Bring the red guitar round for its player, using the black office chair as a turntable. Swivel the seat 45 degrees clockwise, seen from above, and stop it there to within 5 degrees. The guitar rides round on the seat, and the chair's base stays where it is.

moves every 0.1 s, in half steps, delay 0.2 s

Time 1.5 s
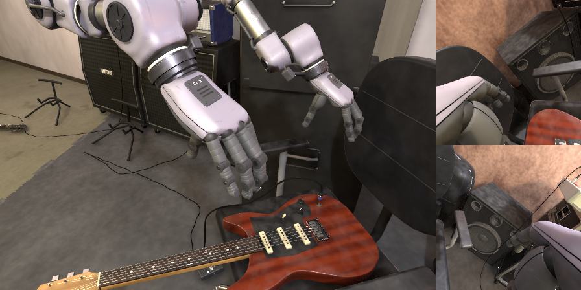C534 R499563331500600500582500442096t515488623i526605624m505606625r484606622l460602603e421513400 L565593403500600500418500558096t515512623i526395624m505394625r484394622l460398603e499495460

hold
R498496500 L504502513504500497500t500497501i500503501m500504500r500504500l501503501
R496492503 L508504537509500494500t500496501i500505501m500505500r500505500l501503502
R493488505 L507506564517500495500t500495501m500505500r500505500
R491484508 L498504584522502496500t500496501i500505500m500505500r500505500
R489480508 L485498592522508498500i500501500m500501500r500504500l500502501
R489478508 L470492597520512501500t500490502i500504501m500502500l501503502
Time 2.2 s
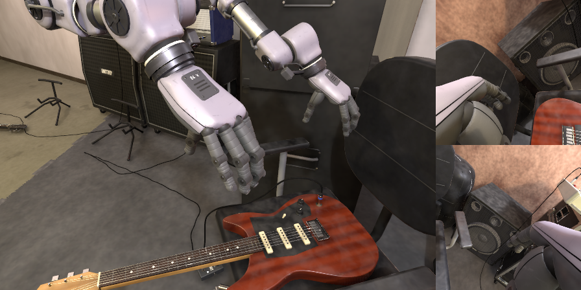C534 R497561332500600500582500442096t515488623i526605624m505606625r484606622l460602603e420514401 L566593416504599511419497558092t515507624i525400626m505399625r484400622l461401605e491503467

R489480508 L459484592519516503500t500499500i500501500m500502500l500499500
R491480506 L450476588515522507500t500498500m500501500l500501501
R489480508 L443470579512526508500t500492501i500505500m500503500l500501500
R489478508 L435464572510530508500t500502499i500500499m500501500l500501500
R489480508 L432458563505534507500t500498500i500501500m500502500l500501500
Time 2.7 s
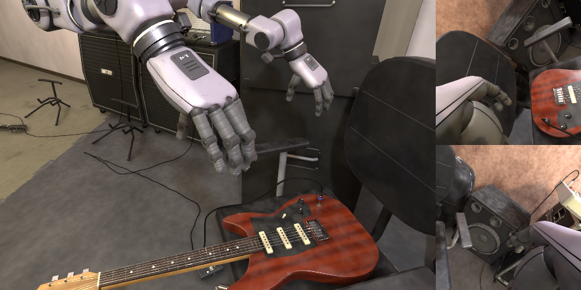C534 R495555334500600500582500442096t515488623i526605624m505606625r484606622l460602603e417515403 L555588440504597524430485570084t515502625i525404626m505402625r485402622l462404606e470515485

R489480506 L433452556503536508500t500505499i500497500m500499500
R489480508 L436448550501536506500
R491478508 L440448541499534504500i500499500m500499500
R493480505 L445452534498532502500
R493482505 L452456529498530500500
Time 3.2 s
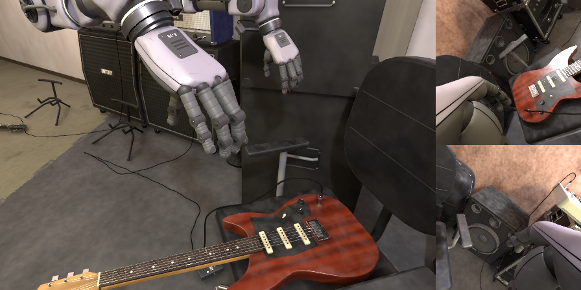C534 R492549336500600500582500442096t515488623i526605624m505606625r484606622l460602603e415515405 L537575455508597525458481589086t515503625i525403626m505402625r485402622l463408608e453517499

R493486505 L461462521498524500500
R495490505 L474472515498518500500
R496494501 L485484509500510500500
L494494503500504500500
R500500500
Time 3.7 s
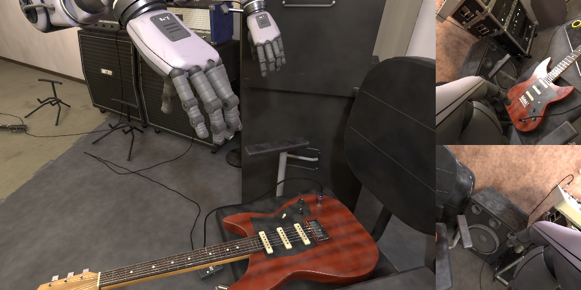C534 R490546337500600500582500442096t515488623i526605624m505606625r484606622l460602603e414516406 L528566460513597521477482596086t515503625i525403626m505402625r485402622l463408608e445516506

L502500500
hold
R500502500 L500504500
R500510500e500510500 L500510500e502510500
R500518500e500520500 L500518500e502520498
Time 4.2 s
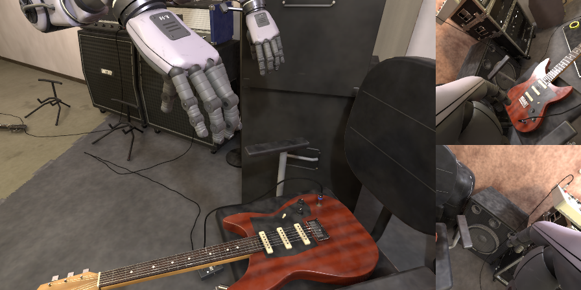C534 R490546337500600500582500442096t515488623i526605624m505606625r484606622l460602603e414516406 L528566460513597521477483596086t515503625i525403626m505402625r485402622l463408608e445516506

R498528500e500530500 L500526500e502530498
R500534500e500536500 L500534500e502536498
R500544500e500542500 L500544500e502542500
R500550500e498542500 L500550500e502542500
R500552500e498542500 L500552500e502542502
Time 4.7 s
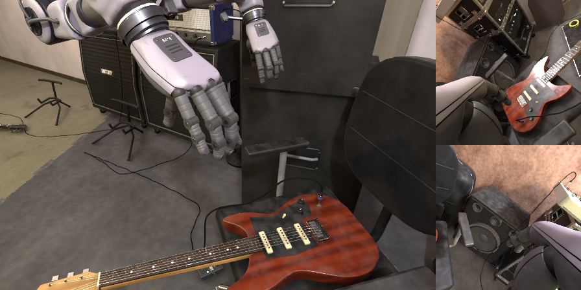C534 R490554337500600500582500442096t515488623i526605624m505606625r484606622l460602603e414524406 L528575460513597521477483596086t515503625i525403626m505402625r485402622l463408608e445524506

R500546500e498542500 L500546500e500542500
R500540500e500540500 L498540500e500540500
R500540500e500542500 L500542500e500542500
R500542500e500542500 L500542500e502542500
R500542500e500542500 L500542500e502542500
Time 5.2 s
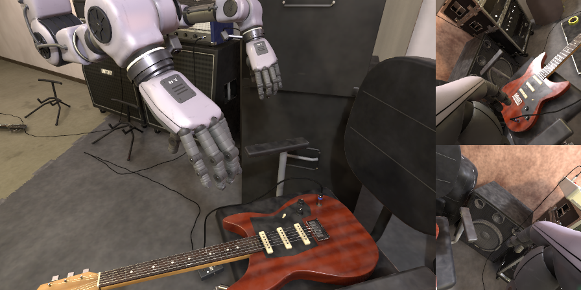C534 R490567337500600500582500442096t515488623i526605624m505606625r484606622l460602603e414535406 L527588460513597521477483596086t515503625i525403626m505402625r485402622l463408608e445535506

R500540500e500542500 L500540500e500542498
R500540500e500542500 L500540500e500542500
R500540500e500542500 L500540500e502542500
R500542500e500540500 L500542500e502542500
R500542500e500542500 L500542500e502542500
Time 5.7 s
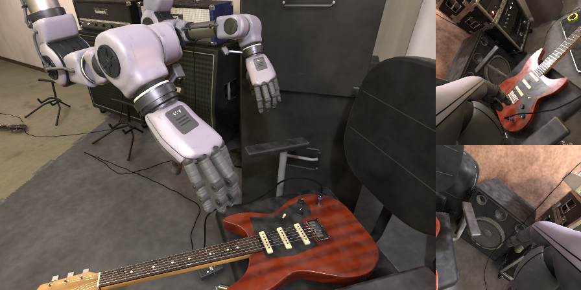C534 R490578337500600500582500442096t515488623i526605624m505606625r484606622l460602603e414547406 L528599460513597521477483596086t515503625i525403626m505402625r485402622l463408608e445547506

R500542500e500542500 L500542500e500542500
R500542500e500542500 L500542500e500542500
R500540500e500542500 L500540500e500542500
R500540500e500542500 L500540500e500542500
R500542500e500540500 L500542500e500540500
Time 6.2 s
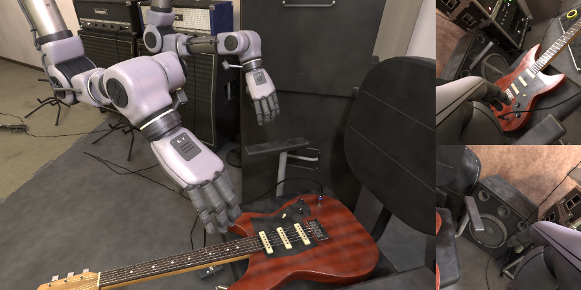C534 R490590337500600500582500442096t515488623i526605624m505606625r484606622l460602603e414558406 L528610460513597521477483596086t515503625i525403626m505402625r485402622l463408608e445558506

R500544500e500542500 L500544500e500542500
R500542500e500542500 L500542500e500542500
R500538500e500542500 L500538500e500542500
R500540500e500542500 L500540500e500542500
R500542500e500542500 L500542500e500542500
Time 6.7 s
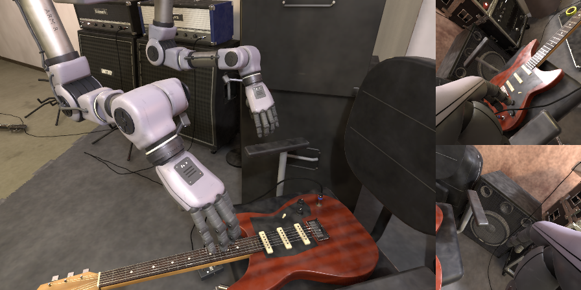C534 R490601337500600500582500442096t515488623i526605624m505606625r484606622l460602603e414569406 L528621460513597521477483596086t515503625i525403626m505402625r485402622l463408608e445569506

R500538500e500540500 L500538500e500540498
R500532500e502540498 L500532500e500540498
R500522500e502534498 L500522500e500534498
R500514500e502520500 L500514500e500520498
hold
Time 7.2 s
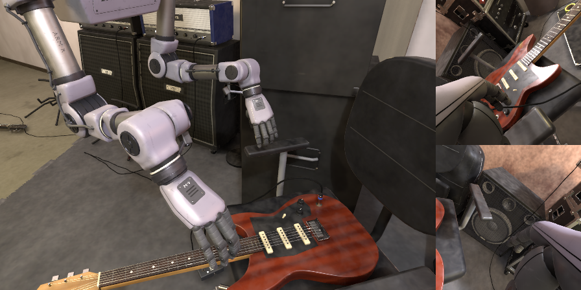C534 R490610337500600500582500442096t515488623i526605624m505606625r484606622l460602603e414580406 L528630460513597521477483596086t515503625i525403626m505402625r485402622l463408608e445580506

hold
hold
hold
L500524500i500502500m500503500r500502500l501504501
L502546500t500496500i499505500m500506500r501506500l501507501
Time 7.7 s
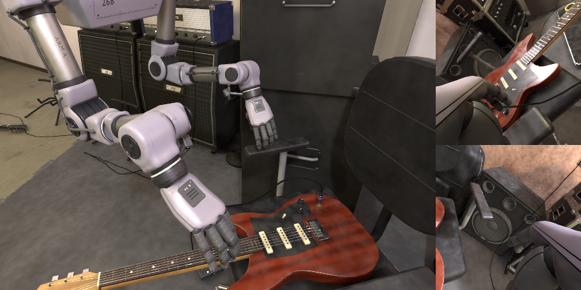C534 R490611337500600500582500442096t515488623i526605624m505606625r484606622l460602603e414581406 L528631460513597521477483596086t515503625i525403626m505402625r485402622l463408608e445581506

L502552500t500493500i499508500m500509500r501509500l502509501
L502548500t500490500i499510500m500510500r501511500l502508499
L502542500500502502500t500491499i499511500m500511500r501511500l501506499
L500532500t500491499i499511500m500511500r501511500l501506499
L500520500500500500500t500491500i499511500m500511500r501511500l501503500
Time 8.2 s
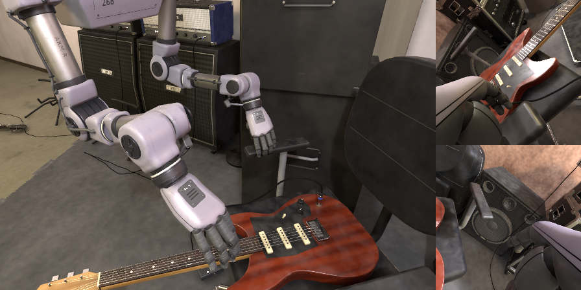C534 R490611337500600500582500442096t515488623i526605624m505606625r484606622l460602603e414581406 L528643460513597521477482596064t515493625i524415626m505414625r486415622l465422610e447581507

L498514500t500490500i500499500m500510500r501507500l501504500
Lt499500500i500500499m500500499l500501500
Lt501486498i500505499m500501499r500501500
Lt502473495i499514498m500505499r500503500l500499500
Lt503464492i499518498m500509499r500504499
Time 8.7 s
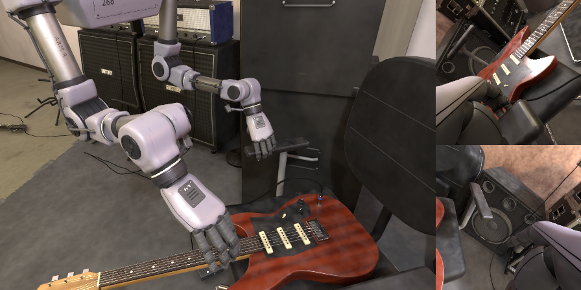C534 R490611337500600500582500442096t515488623i526605624m505606625r484606622l460602603e414581406 L528646460513597520477483596053t515489624i523420625m505421625r487423622l466426609e448581507

Lt503466492i499517497
Lt503464491i498519496m500511498r500505499l500502500
hold
hold
L509504507502504502500
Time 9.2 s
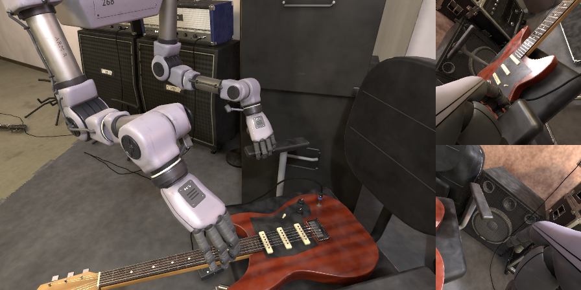C534 R490611337500600500582500442096t515488623i526605624m505606625r484606622l460602603e414581406 L528646460513597520477483596050t515487624i523422625m505422625r486423621l466426609e448581507

L520504513502510502500
L536504520502516500500
L549504524502518500500
L561504524502522500500
L567506523502526500500
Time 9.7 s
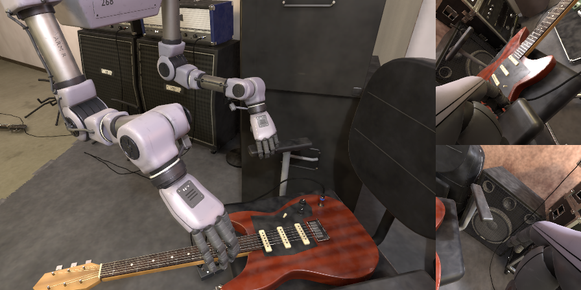C534 R490611337500600500582500442096t515488623i526605624m505606625r484606622l460602603e414581406 L534646462515597519487483598050t516486624i523421625m505422625r487423621l466427609e456582512

L571504522500528500500
L574504520500530502500
L580504515502530500500
L581504510502530500500
L580504506502532500500
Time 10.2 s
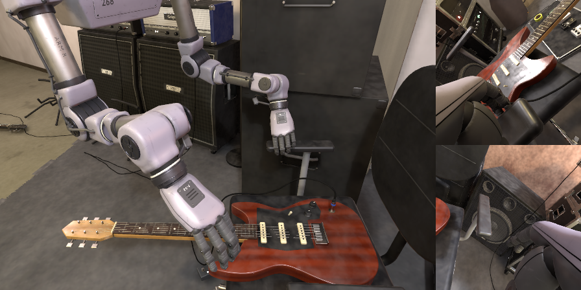C534 R490611337500600500582500442096t515488623i526605624m505606625r484606622l460602603e414581406 L553646466519597514514483598050t516486624i523421625m505422625r487423621l466427609e479581516

L577504501502530500500
L575504497502528500500
L570506494502528500500
L562506493502524500500
L552506493502520500500
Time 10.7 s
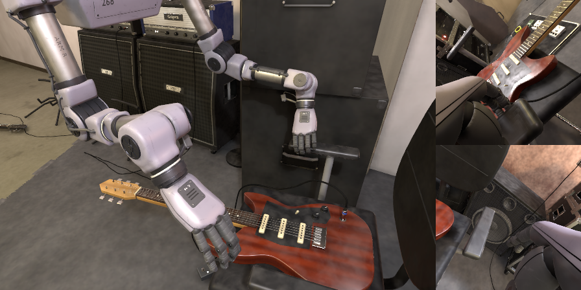C534 R490611337500600500582500442096t515488623i526605624m505606625r484606622l460602603e414581406 L573646465523597508540483590050t515486624i523421625m505422625r486423621l466427609e502574507

L540506495502516500500
L528506497502512500500
L514504502502506500500
hold
hold
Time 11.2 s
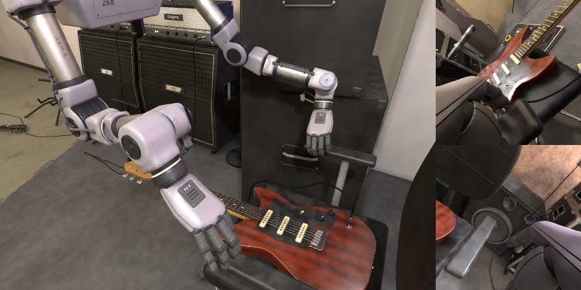C534 R490611337500600500582500442096t515488623i526605624m505606625r484606622l460602603e414581406 L583646462524597505552483584050t514486624i523421625m505421625r486422621l466427609e515565497

hold
hold
Lt504467492i499518497r500504500l500502500
L499504506t502484498i499509499m500505499r500502500l500501500
L499502506t500501500i500500501m500501500r500501500l500499500
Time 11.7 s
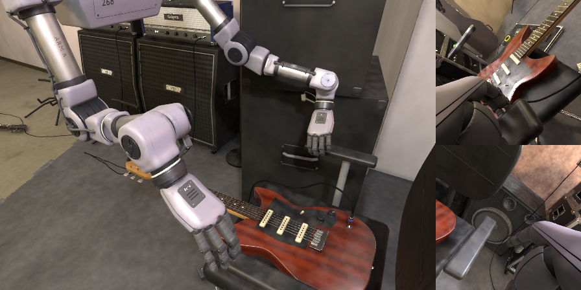C534 R490611337500600500582500442096t515488623i526605624m505606625r484606622l460602603e414581406 L583646462524597505552483584050t514486624i523421625m505421625r486422621l466427609e515565497

L499500506i500499500m500499500r500499500
L499498506
L499494506t500500499i500500499m500499500r500499500l500498500
L499488504t500501500i500499500m500499500r500499500l500498500
L498470502502494500500t500505500i500496500m500496500r500495500l499494500
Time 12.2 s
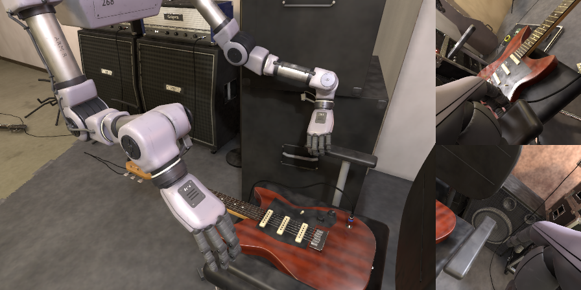C534 R490611337500600500582500442096t515488623i526605624m505606625r484606622l460602603e414581406 L583645462524597505552483584055t514488624i524418625m505419625r486420622l466426609e514565498

L496450501500486500500t500508500i501491500m500491500r499491500l497488500
L481430495500478500500t501509500i501489500m500489500r499489500l498488500
L463418488500474502500t501509500i501489500m500489500r499489500l498490498
L444420479500472502500t501509500i501491500m500490500r499490500l498491497
L433428475500470500500t500510500i501490500m500490500r499490500l498492497
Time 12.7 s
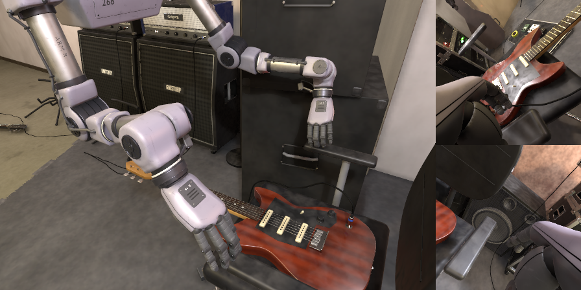C534 R490611337500600500582500442096t515488623i526605624m505606625r484606622l460602603e414581406 L579630462523597509539482590076t515498624i525407625m505407625r485408622l463411609e506571506

L428444474498474500500i501494500m500494500l499493497
L431460477498480502500i500498500l499495497
L444472481500486502500i500502500
L459482485500490502500
L478492492500494502500l499496498
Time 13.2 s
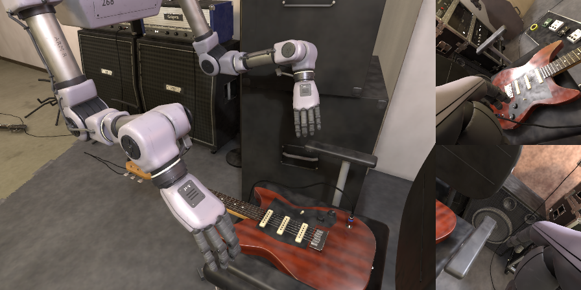C534 R490611337500600500582500442096t515488623i526605624m505606625r484606622l460602603e414581406 L561616456521597514519482597095t515508624i526399625m505398625r484398622l462405607e489579508

hold
L500500500500500500500
hold
hold
hold
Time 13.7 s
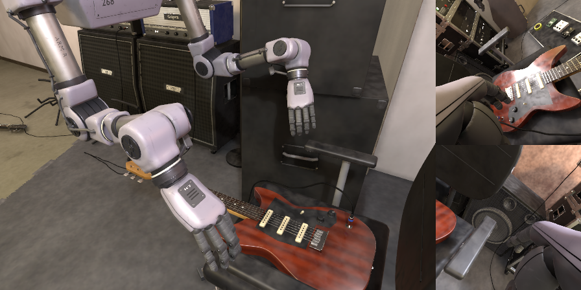C534 R490611337500600500582500442096t515488623i526605624m505606625r484606622l460602603e414581406 L559615455520597514517482597095t515508624i525399625m505398625r484398622l462404606e487579507

hold
hold
hold
hold
hold
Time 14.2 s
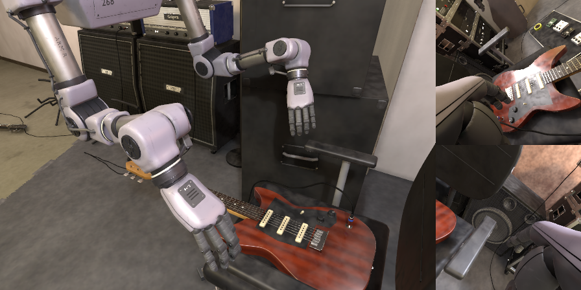C534 R490611337500600500582500442096t515488623i526605624m505606625r484606622l460602603e414581406 L558615455520597514517482597095t515508624i525399625m505398625r484398622l462404606e487579507

hold
hold
hold
hold
hold
